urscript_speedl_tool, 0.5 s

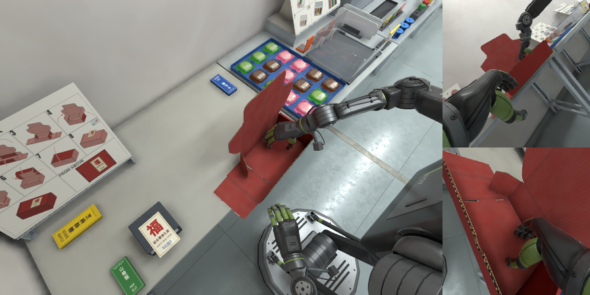R 235 799 448, -1 100 0, -99 0 12, 59, tips 15 10 125, 21 83 126, 4 83 125, -12 83 121, -28 85 109. L 206 800 166, -14 75 65, 7 66 -75, 60, tips 15 -9 124, 21 -85 125, 4 -84 125, -12 -85 122, -28 -87 109. Base. Camera 1597, 0 87 48, 100 0 0

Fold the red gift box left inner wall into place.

speedl(in_tool([0.000, 0.002, 0.001, 0.00, 0.00, 0.00]), a=5) # right
rq_move(191) # right
set_thumb([0.002, 0.045, -0.010]) # right
set_index([0.000, -0.026, -0.002]) # right
set_middle([0.000, -0.020, -0.004]) # right
set_ring([0.000, 0.000, 0.000]) # right
set_little([0.000, 0.000, 0.000]) # right
speedl(in_tool([-0.055, -0.100, 0.035, -0.06, 0.01, -0.18]), a=5) # left
rq_move(94) # left
set_thumb([0.000, 0.000, 0.000]) # left
set_index([0.000, 0.000, 0.000]) # left
set_middle([0.000, 0.000, 0.000]) # left
set_ring([0.000, 0.000, 0.000]) # left
set_little([0.000, 0.000, 0.000]) # left
set_base([0.000, 0.000, 0.000])
